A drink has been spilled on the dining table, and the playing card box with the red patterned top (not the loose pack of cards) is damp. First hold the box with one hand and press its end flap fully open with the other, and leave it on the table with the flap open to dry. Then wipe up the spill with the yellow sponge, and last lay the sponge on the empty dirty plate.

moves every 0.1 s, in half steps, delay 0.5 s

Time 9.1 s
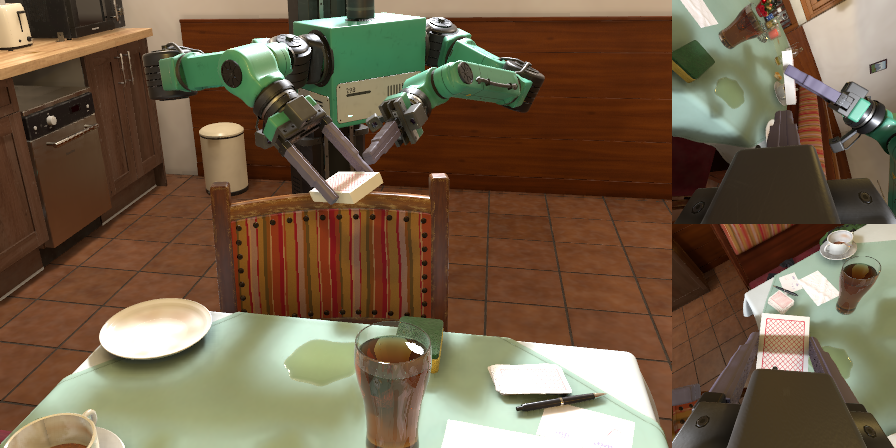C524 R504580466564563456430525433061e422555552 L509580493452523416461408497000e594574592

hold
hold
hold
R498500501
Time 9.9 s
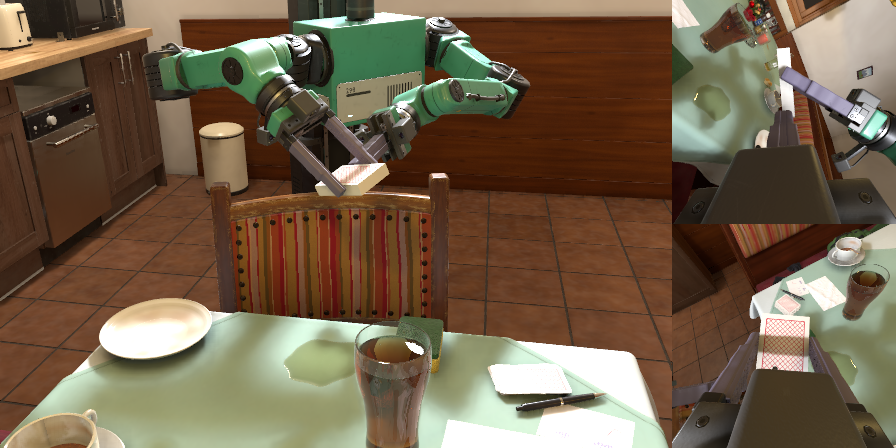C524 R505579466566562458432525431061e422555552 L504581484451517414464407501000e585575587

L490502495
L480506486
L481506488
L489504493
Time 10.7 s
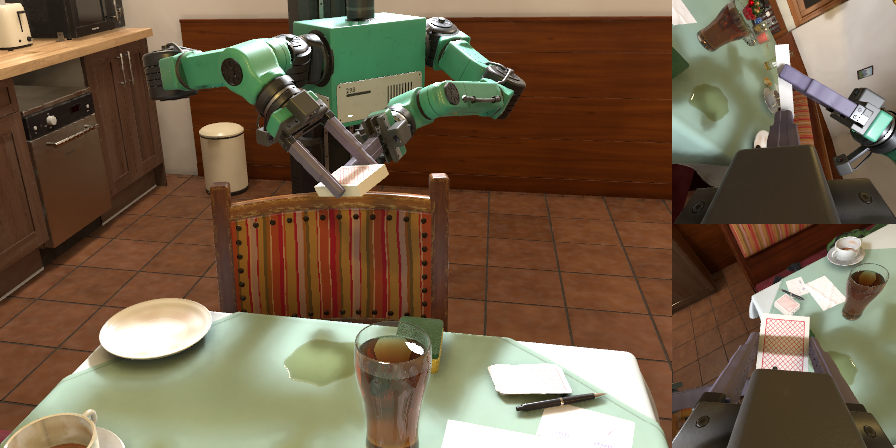C524 R505579466566562457432525431061e422555552 L501582482451517414464407501000e582575585

L485498514
L487496513
L496496516
L508498516
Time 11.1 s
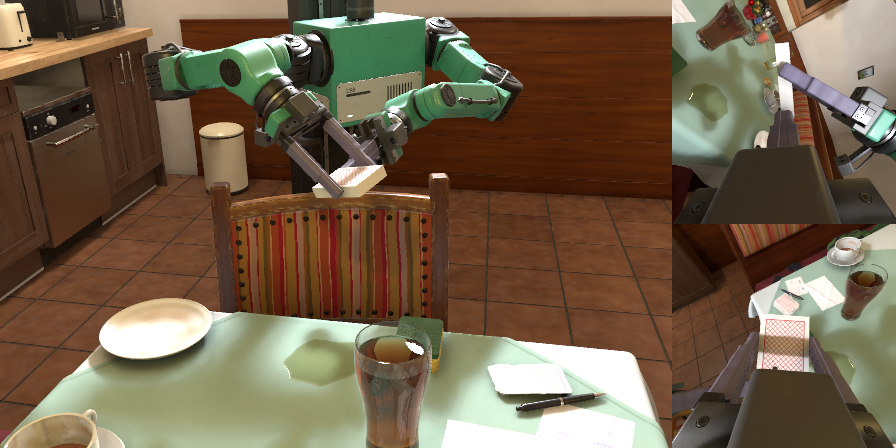C524 R505579466566562458433524430061e422555552 L500582482452517414464407501000e580576585

R502498503 L514512512
L515526505
L500524493
L488512484
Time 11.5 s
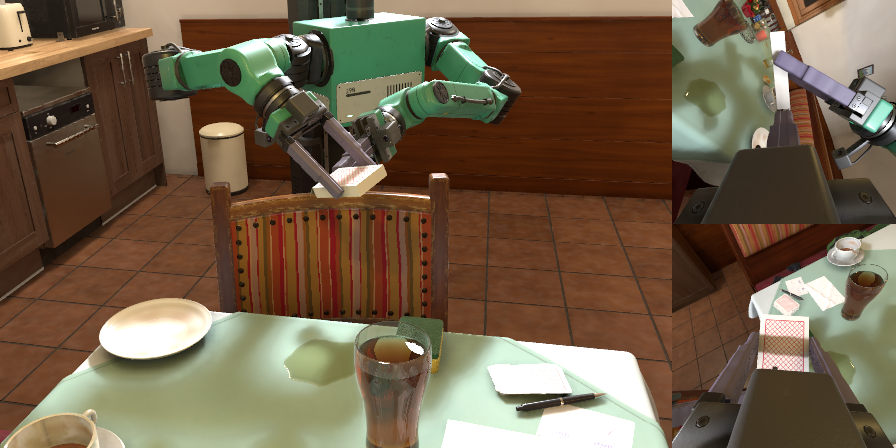C524 R505579466566562458433525430061e422555552 L498582484451517414464407501000e580578585

L479496489
L480482498
L484474505
L487472510
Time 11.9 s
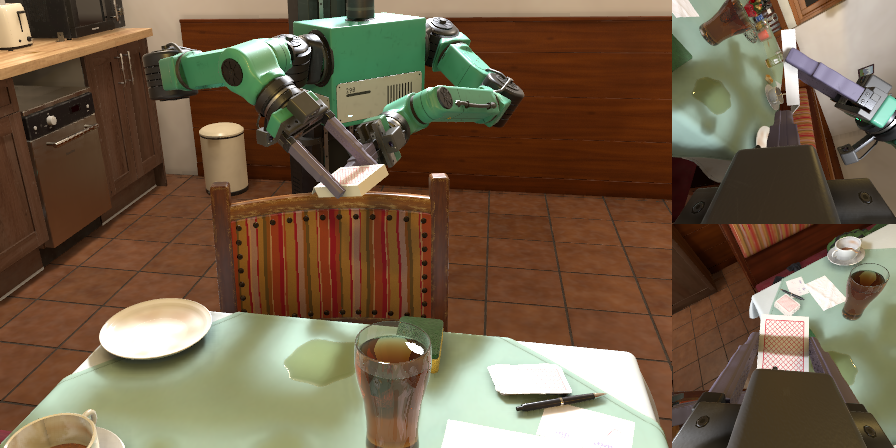C524 R505579466566562458432525431061e422555552 L500586485451517414464407501000e582580587

L488474507
L492474502
L499480498
L505488497
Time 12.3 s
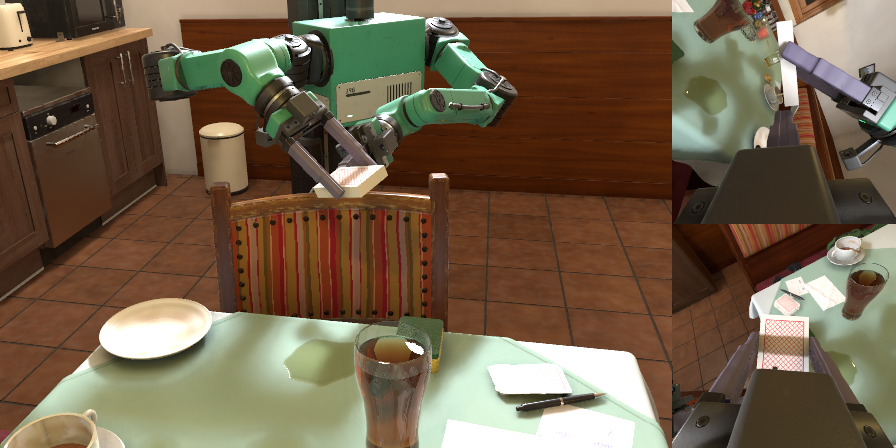C524 R505579466566562458432525431061e422555552 L496584483451517414464407501000e578579585

L506494499500500500500
L505496501
L502500511
L503500521
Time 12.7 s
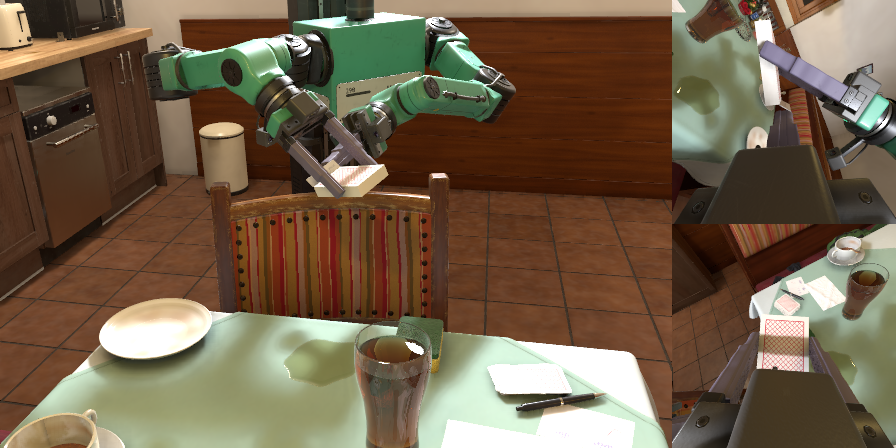C524 R505579466566562458432525431061e422555552 L494579483451517414464407501000e577577584

L514496531
L525494534
L522496524
hold
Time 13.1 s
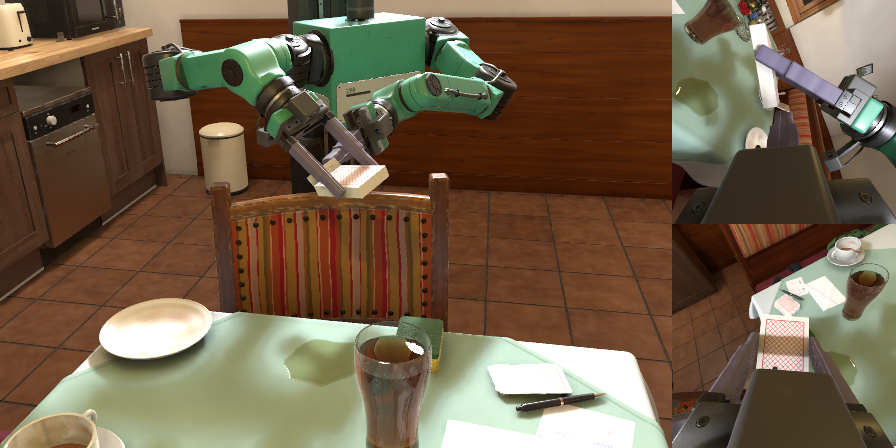C524 R505579466566562458432525431061e422555551 L494578483451518415464407501000e577575583

L499498503
hold
R497500499501502502500 L501496506
R484518489503510505500 L512496521
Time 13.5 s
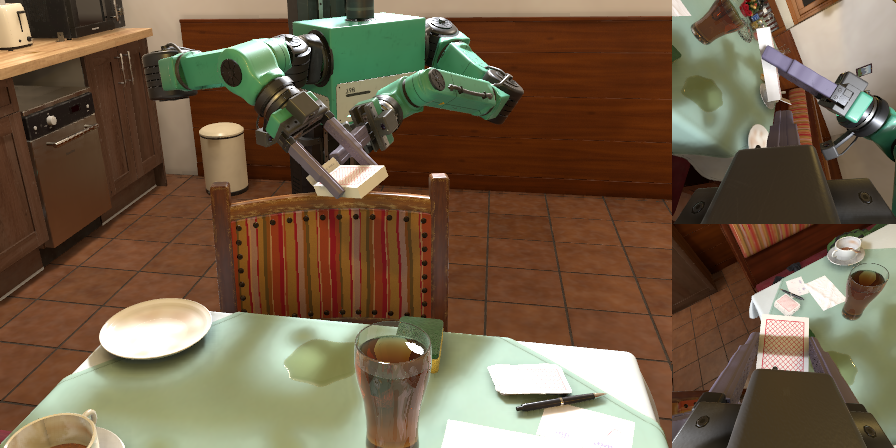C524 R505579466566562458432525431061e422555552 L498578489452518414464407501000e581578586

R466538474502520508500 L522498536500500500530
R451552462502530511500 L526498547
R444560457504534514500 L527498552500500500540
R440564455506536513500 L522500545500500500540
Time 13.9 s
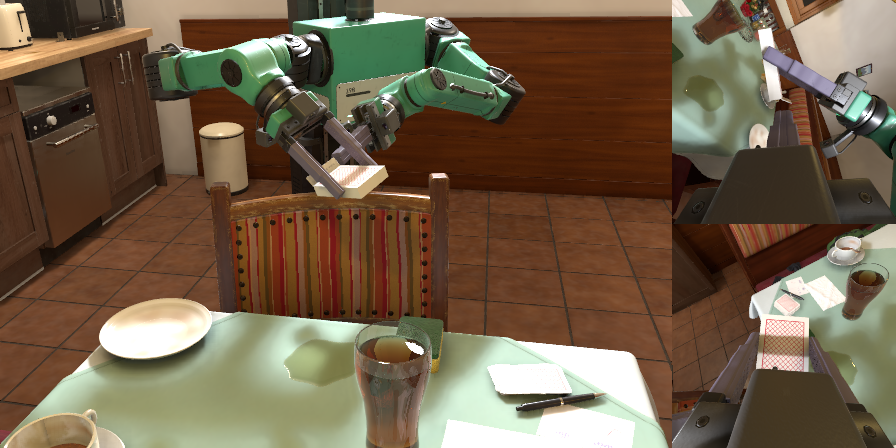C524 R505579466566562458432525431061e422555552 L498578489451518414464407501000e582578587

R439564453506536513500 L517500532500500500540
R438566456506536513500 L508498516
R438566456505538516500
R438564456505538516500
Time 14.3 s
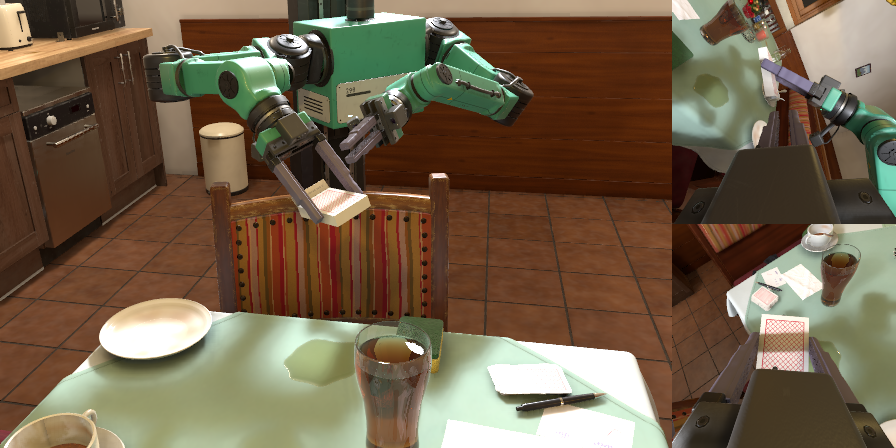C524 R497589459554567449420522444061e422555551 L503578497452518414464407501027e588580590

R438562456504536514500e526520470
R439562457504536514500 L502498503
R439560457504536514500
R438566460506532513500
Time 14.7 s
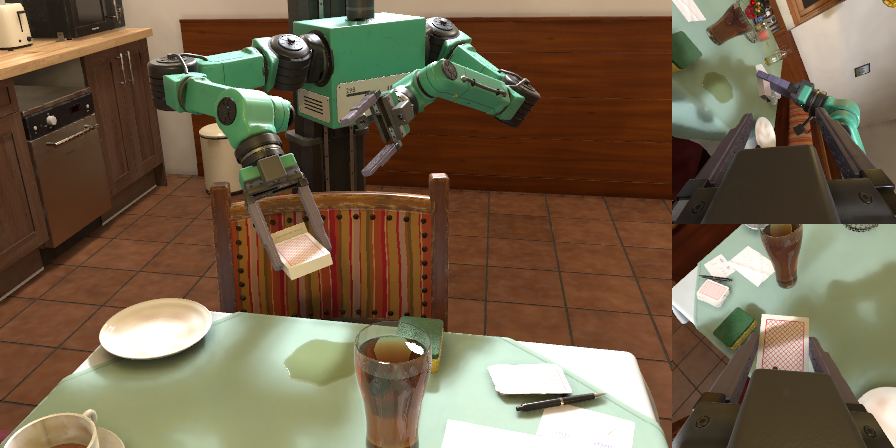C524 R483603449533574442407516468061e425558549 L505578502452518414464407501080e593582595

R443564460503526510500
R451562464501516506500 L499498503
R459558471
R474546481
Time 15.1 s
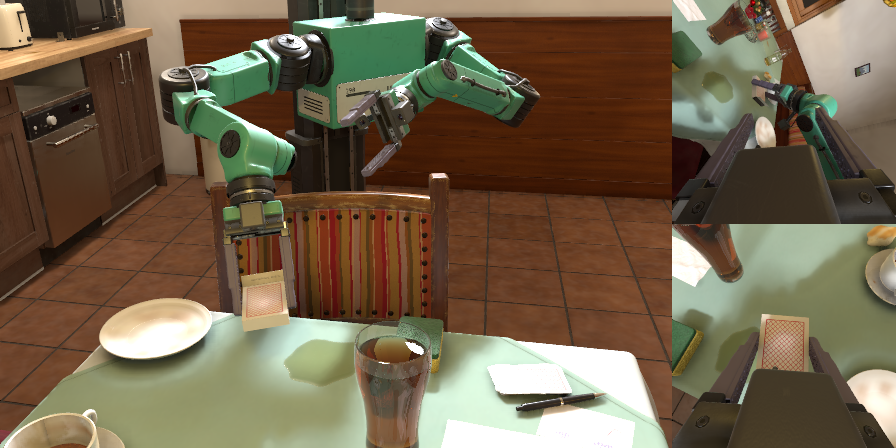C524 R470618439509579439400506494061e430563543 L505578502452518414464407501080e593582595

R489530493498500501500
R497514499
R499500503498500501519
R499498503
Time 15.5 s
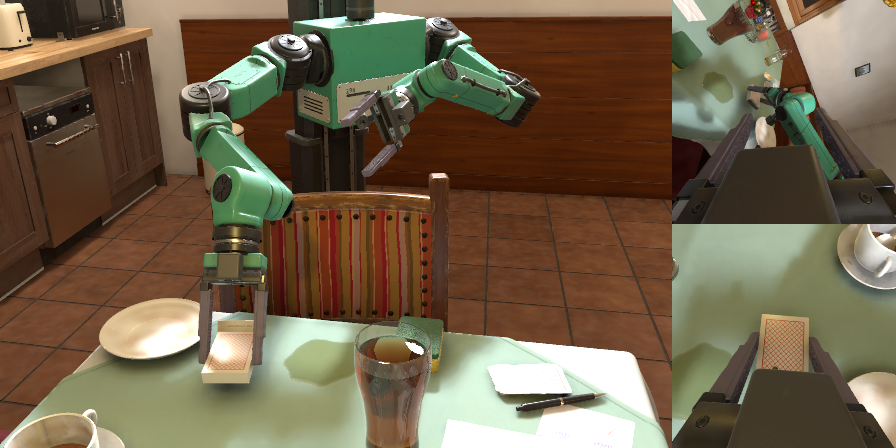C524 R458632430494581441401500510061e440569536 L506578502452518414464407501080e593582595

hold
hold
R502496503
hold
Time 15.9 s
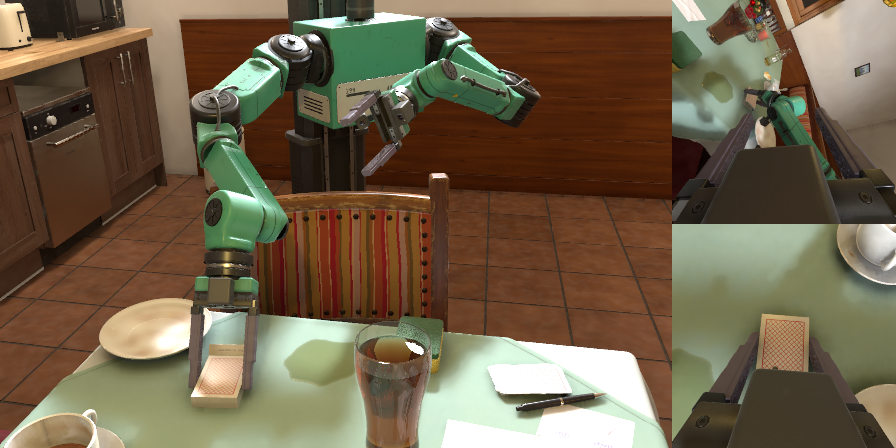C524 R456638428494580441401500510061e444573535 L505578502452518414464407501080e593582595

hold
hold
hold
hold
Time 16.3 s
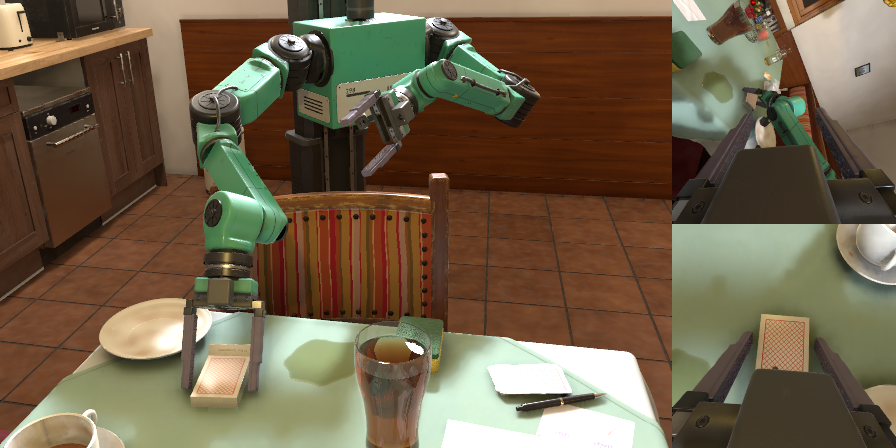C524 R456638428494580441401500510080e444573535 L505578502452518414464407501080e593582595

R502496503
hold
hold
R500496504
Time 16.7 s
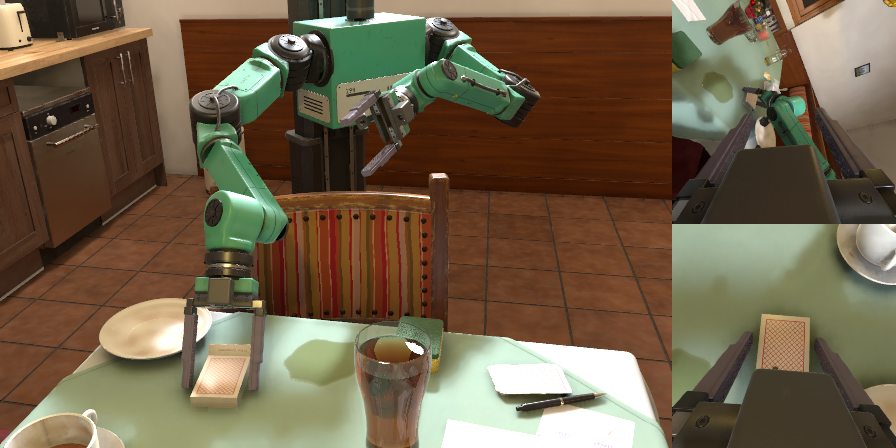C524 R456638428494580441401500510080e444573535 L505578502452518414464407501080e593582595

hold
hold
hold
R501496502e507514500
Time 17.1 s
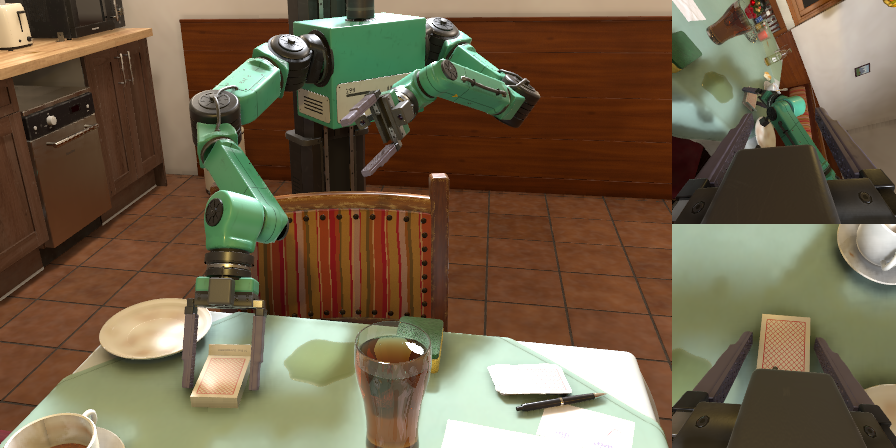C524 R456638428494580441401500510080e444573535 L505578502452518414464407501080e593582595

Re510524501
Re511528503
Re512526504
Re514526503
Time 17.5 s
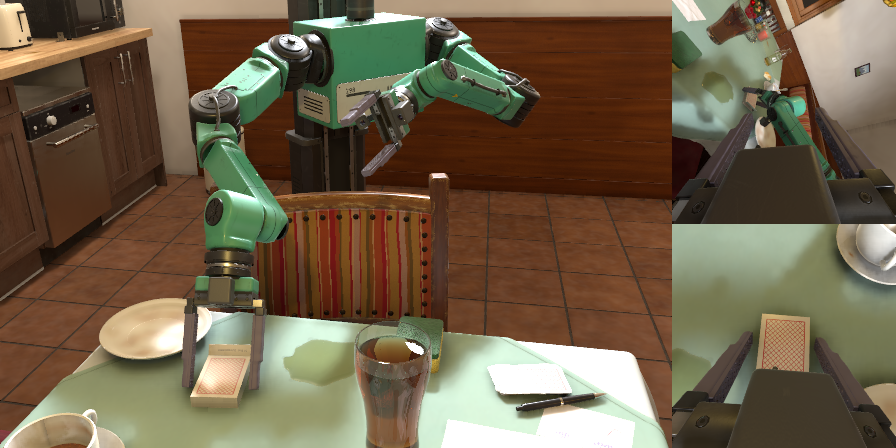C524 R456638428494580441401500510080e444573535 L505578502452518414464407501080e593582595

R502496503e515526502
Re518528503
R500486507
R499464514
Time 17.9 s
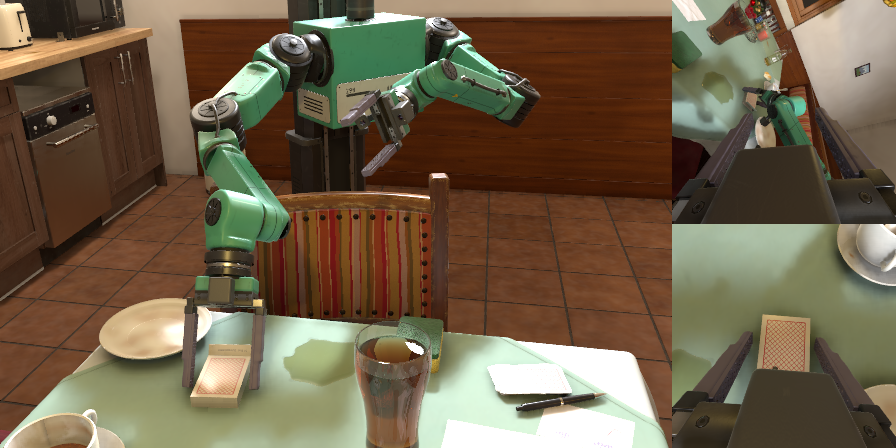C524 R456638428494580441401500510080e445576536 L505578502452518414464407501080e593582595

R507438524
R521424531502502499500
R544432534503502498500
R572458531506504499500
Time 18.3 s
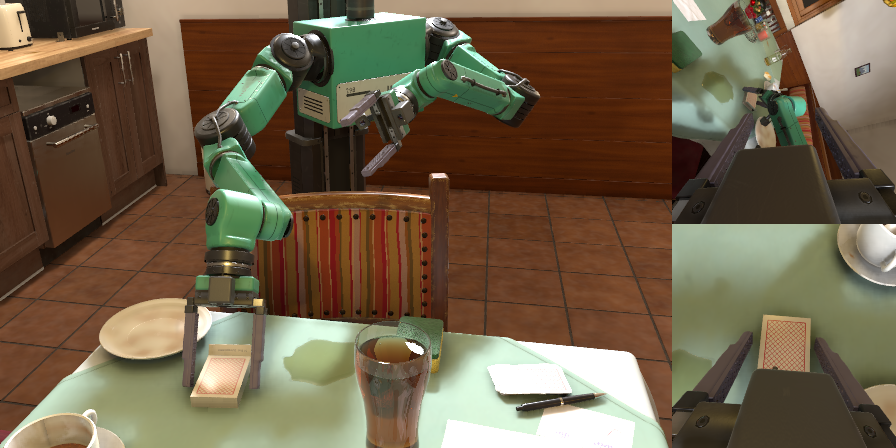C524 R456638428494580441401500510080e447582537 L505578502452518414464407501080e593582595

R594484528509506499500
R602494525511506498500
R600494526511506498500
R598494527509506499500
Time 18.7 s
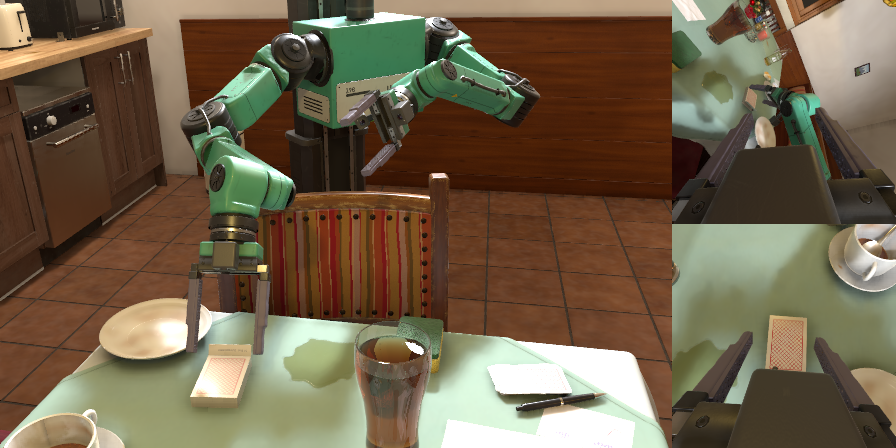C524 R459625433493581441401500511080e441579539 L505578502451518414464407501080e593582595

R598494527508506498500
R600494526508506498500
R600494526509506499500
R600494526509506499500
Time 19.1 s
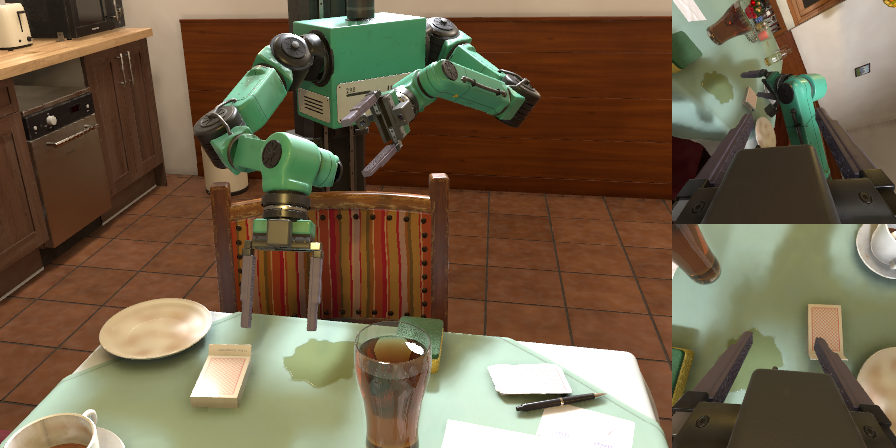C524 R479622438492584447401500515080e447580536 L506578502452518414464407501080e593582595

R593500523508504498500
R560506515
R523502507502500499500
hold
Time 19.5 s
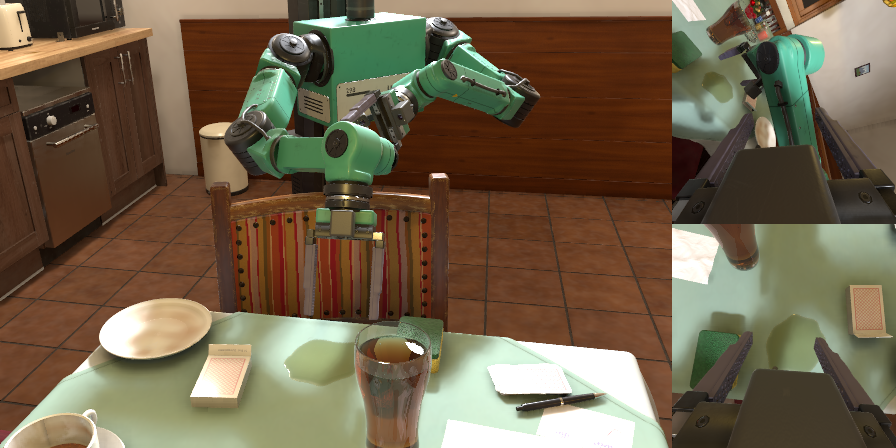C524 R500621444491588453402500520080e462583532 L505578502452518414464407501080e592582595

hold
hold
hold
L516494526
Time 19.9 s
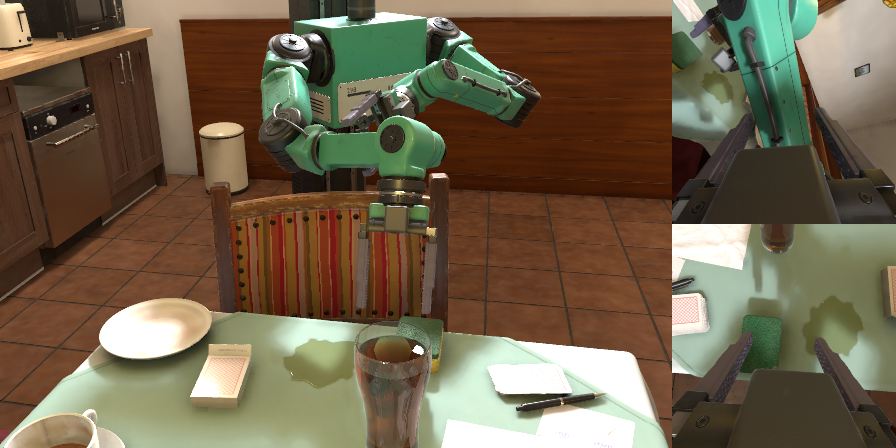C524 R516621447490590458403500522080e477581530 L506578502452518414464407501080e592582595

R499498503 L530488550
L551488565
L568490571
L579492569
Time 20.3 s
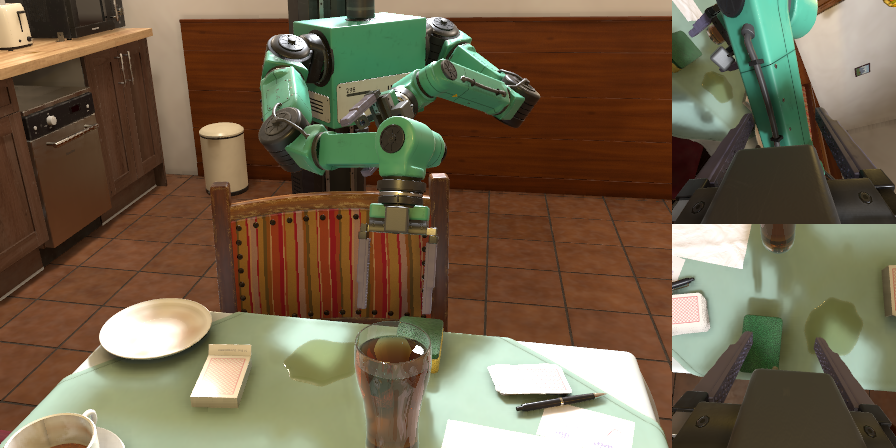C524 R516621447490590458402500522080e477581530 L505578502452518414464407501080e592582595

L579496562
L565496550
L546496538
L524496521
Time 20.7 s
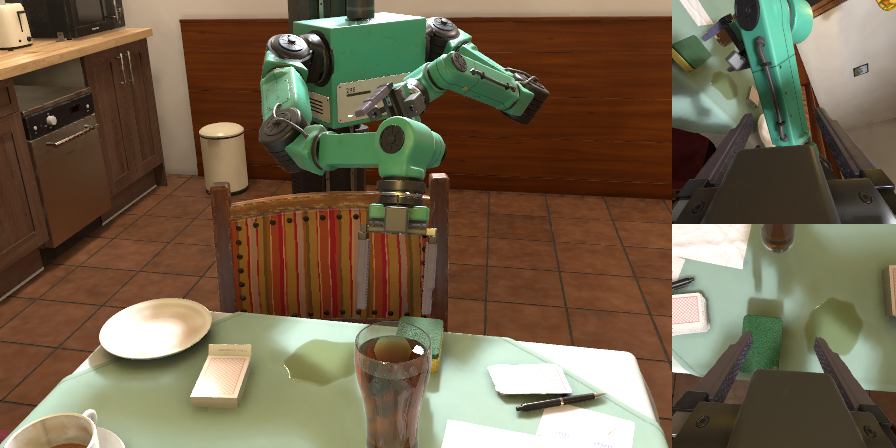C524 R516621447491590458402500522080e477581530 L513576512452518414464407501080e599583601

hold
hold
hold
hold
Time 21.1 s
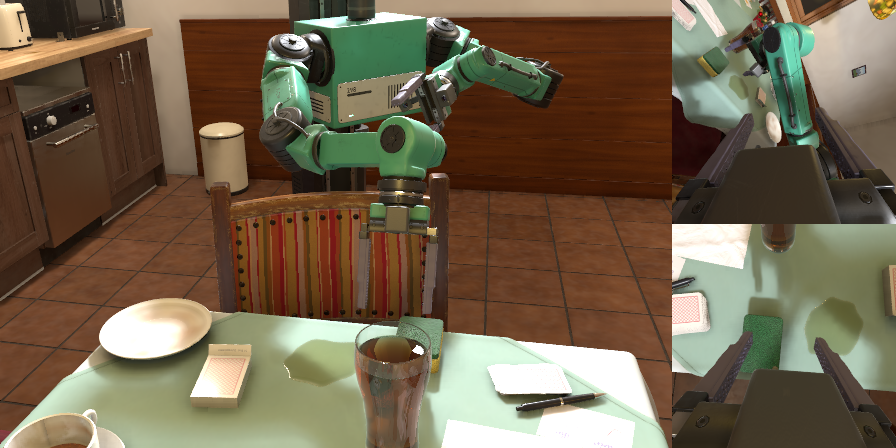C524 R516621447490590458402500522080e477581530 L529575524452518414464407501080e612579618

Re491486494
Re481472488
Re480466486
R499498503e484466489
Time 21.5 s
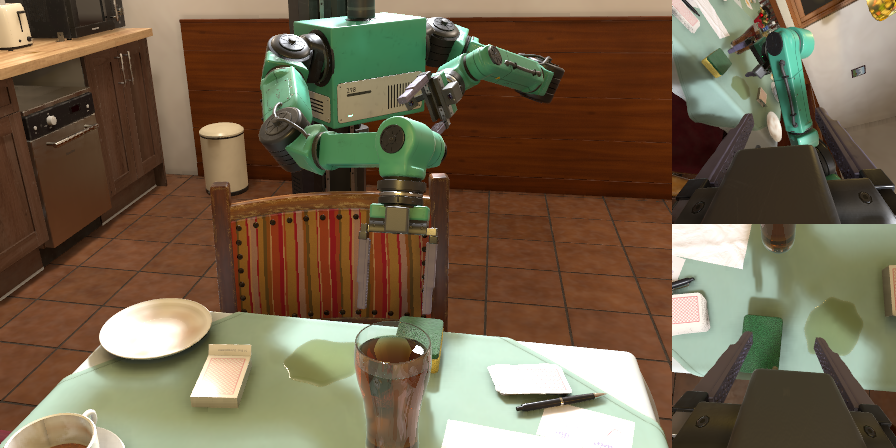C524 R516621447490590458402500522080e477581530 L531575526451518414464407501080e614577623

Re487464489
R499498503e489464490
Re493468492
Re496468493
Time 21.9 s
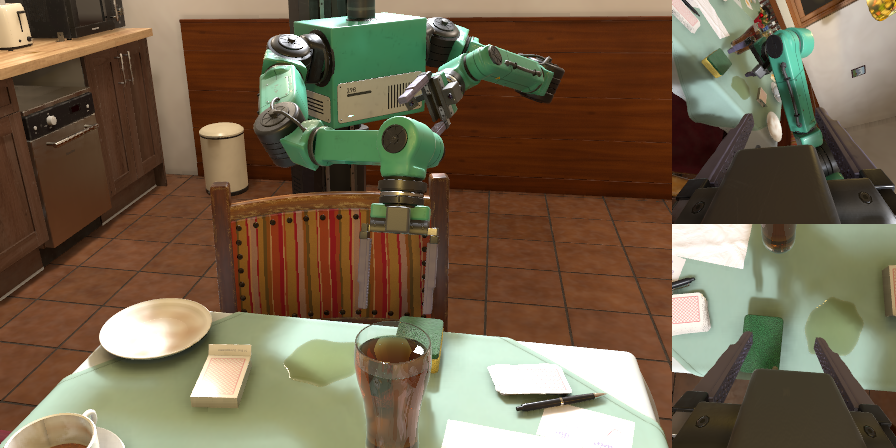C524 R516621447490590458402500522080e475578529 L531575526451518414464407501080e614577623

hold
hold
hold
R518510503500502500500
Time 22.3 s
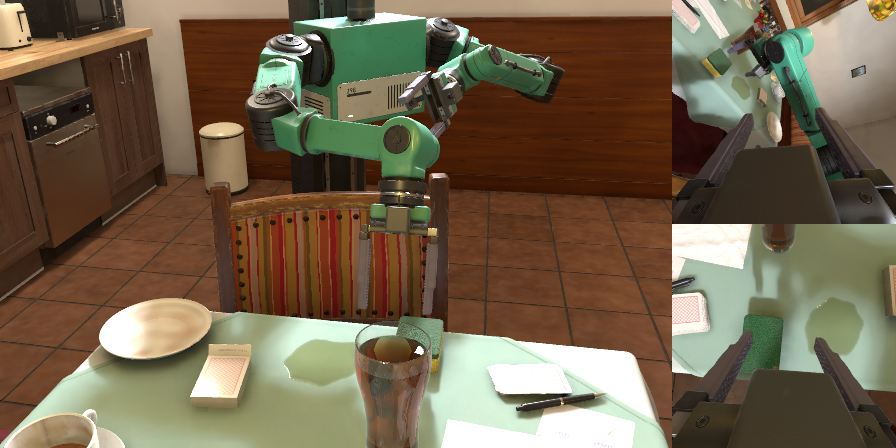C524 R516621447490590458403500522080e471571527 L531575526452518414464407501080e614577622

R537522503
R543532502502502499500
R537538499
R520538498500500500500
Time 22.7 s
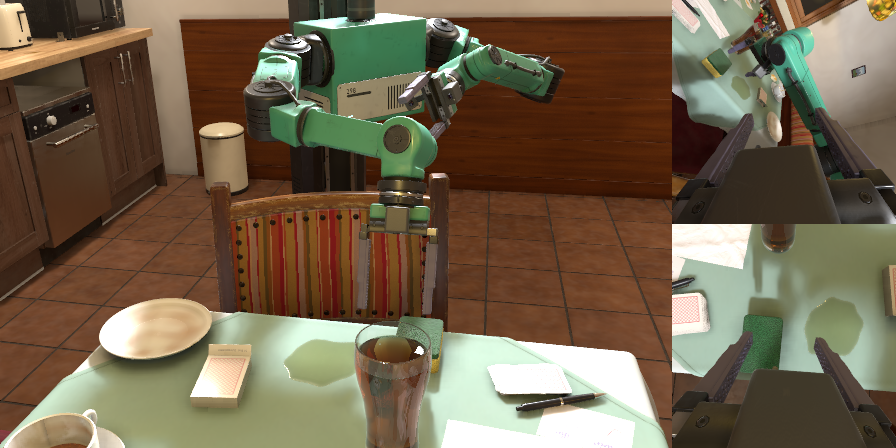C524 R516621447490590458403500522080e470567526 L531575526452518414464407501080e614577622

R505534497
R497530495
R495528496
R497516499
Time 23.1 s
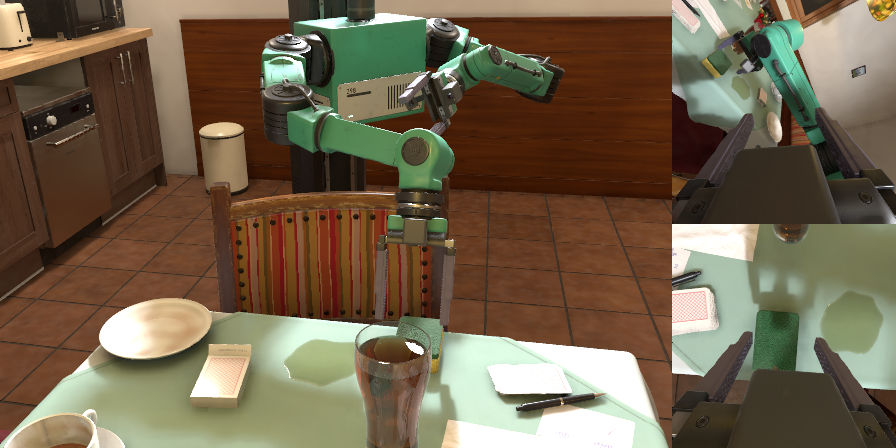C524 R523627447490591459403500524080e477568526 L531575526452518414464407501080e614577622

hold
hold
hold
R499498503
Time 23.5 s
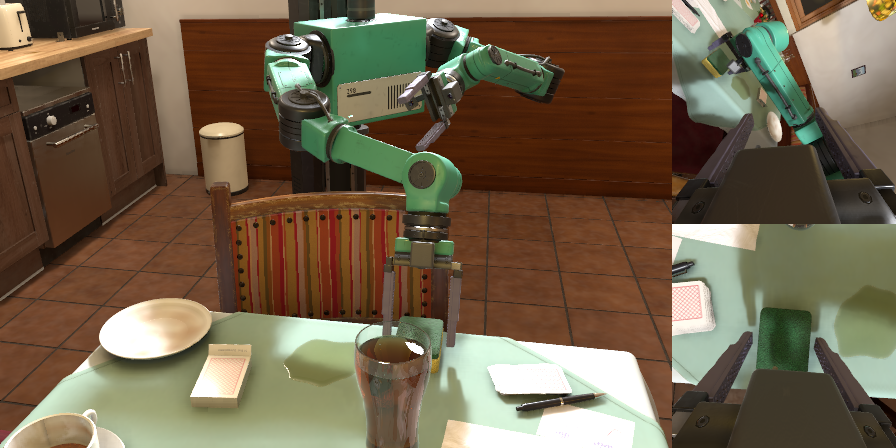C524 R525635445490591459403500524080e484572528 L531575526452518414464407501080e614577622

R499498503500500500477
hold
hold
hold
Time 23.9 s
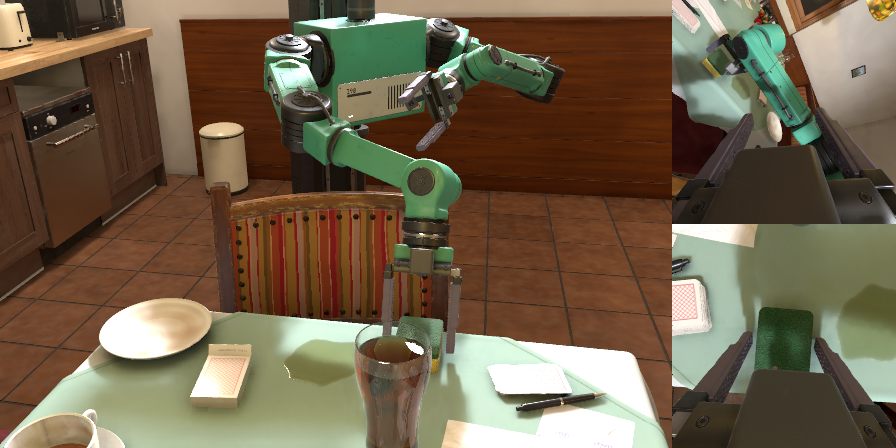C524 R525636445490591459403500524080e484573528 L531575526452518414464407501080e614577622

hold
hold
hold
hold
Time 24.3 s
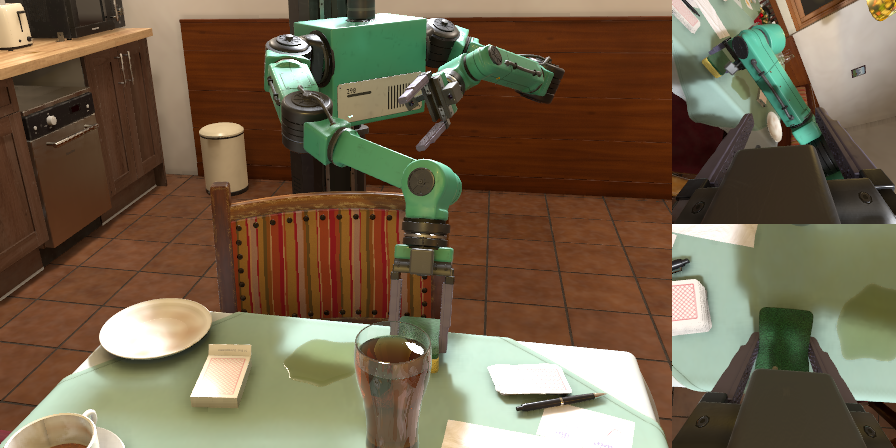C524 R525636445490591459403500524058e485573528 L531575526452518414464407501080e614577622

hold
hold
R474486499500500500497
R450474495
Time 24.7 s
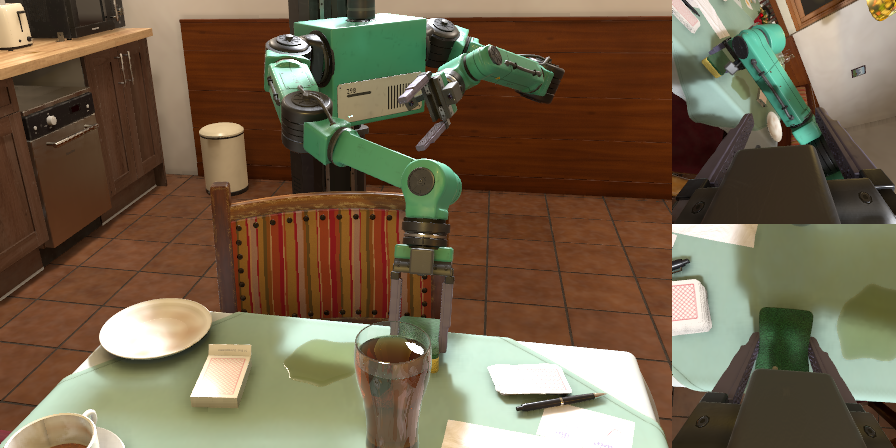C524 R525636445490591459403500524058e485573528 L531575526452518414464407501080e614577622

R431478490500500500497e444484492
R423492488
R425510487500500500497
R431522483
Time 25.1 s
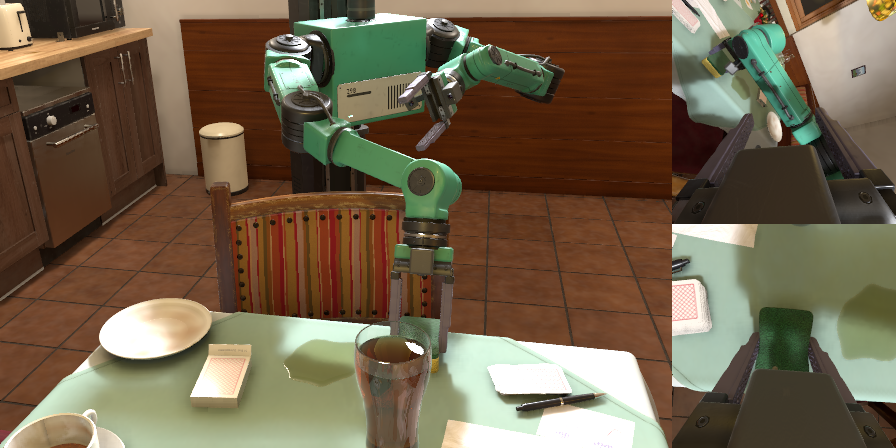C524 R524636445490591459403500523058e485573528 L531575526451518414464407501080e614577622

R440516471500500500497
R445508463
R441502475500500500497
R432500492
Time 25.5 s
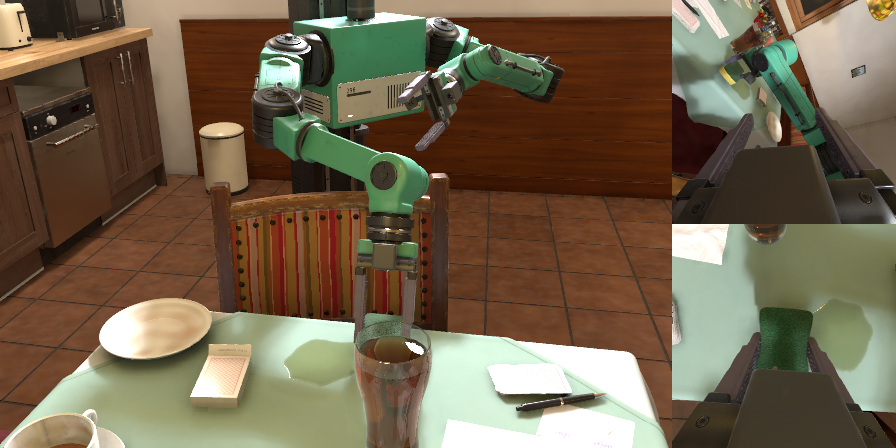C524 R509633442490591459403500523054e472570527 L530575526451518414464407501080e614577622

R429500510498502501497
R434498526
R455500546500500500497
R483500561
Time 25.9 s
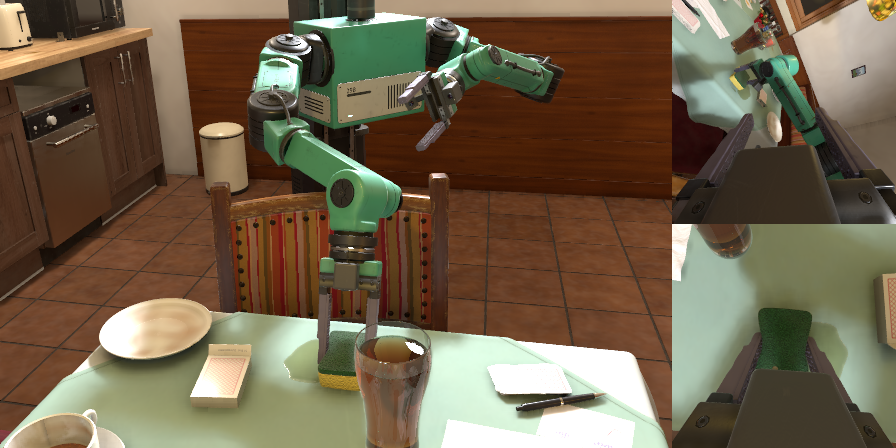C524 R497637436490591459403500523052e470571527 L531575526452518414464407501080e614577623

R518500557503500501497
R545500543e498496501
R565500519500500500497e529500487
R572498496500500500500
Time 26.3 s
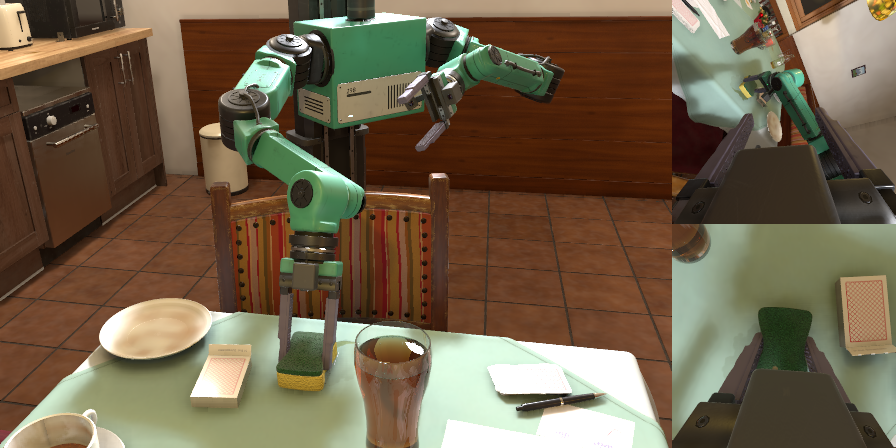C524 R483637438490590458403500524050e458571529 L530575526451518414464407501080e614577622

R563498473502500499497
R550500458
R518498449500500500497
R486498446
